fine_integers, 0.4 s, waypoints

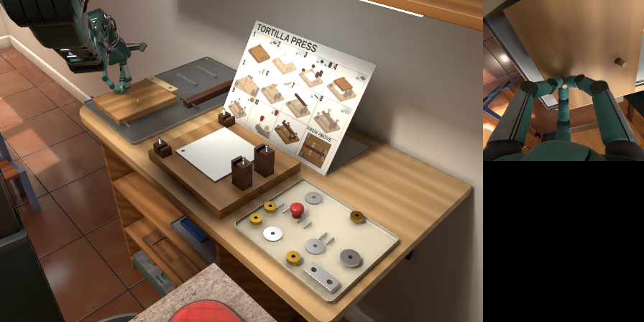R 357 536 62, -1 -3 -100, -69 -73 3, 4, tips 0 -10 152, 11 6 152, -8 5 152. Base. Camera -37 -721 723, 45 65 -61, 82 -57 -1
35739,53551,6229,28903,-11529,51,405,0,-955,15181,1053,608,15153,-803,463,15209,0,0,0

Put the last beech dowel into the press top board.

35827,53456,5740,28891,-11523,63,0,100,353,14475,-734,-427,14028,1193,-234,14007,-7,-2,3
